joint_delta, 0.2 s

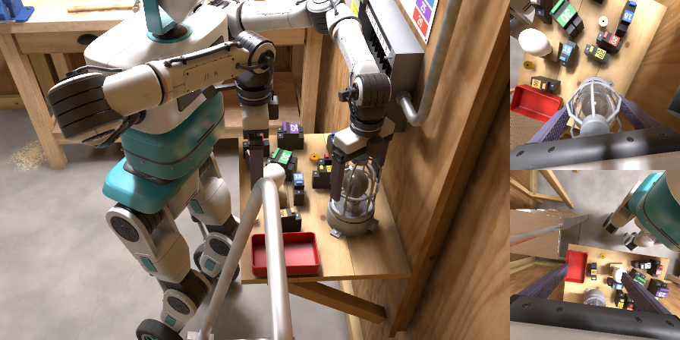R joints 139 35 -112 115 129 -83 39, 350 -130 227, 0 0 -100, -50 87 0, 128. L joints 108 4 -107 64 -67 84 -154, 534 10 120, 0 0 -100, 50 87 0, 106. Torso joints 369. Base. Camera 699 -778 902, -35 64 -69, 89 46 -2

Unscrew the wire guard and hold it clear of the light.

R500500499501499501500500 L509496481500517490621488 B500500500
